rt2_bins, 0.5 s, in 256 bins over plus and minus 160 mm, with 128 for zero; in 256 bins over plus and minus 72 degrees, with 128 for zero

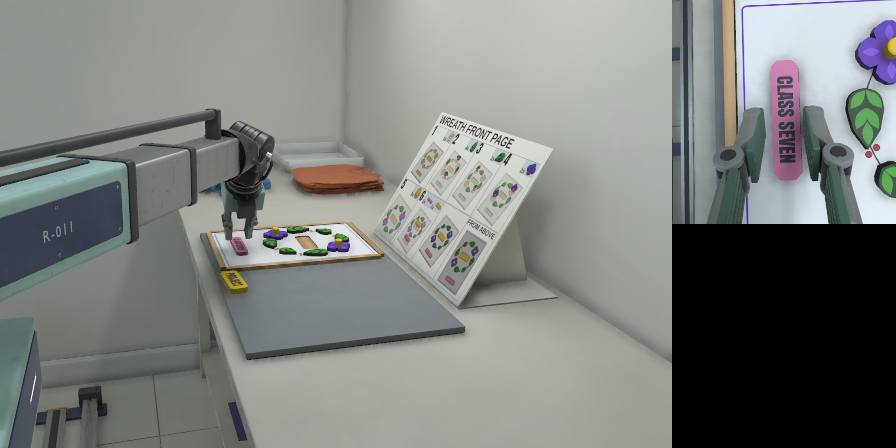R 464 735 57, 0 56 -83, 100 -1 0, 27. Base. Camera 252 -558 476, 29 91 -30, 95 -30 2

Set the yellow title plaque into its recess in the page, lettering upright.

0 113 46 135 128 128 133 147 128 128 128
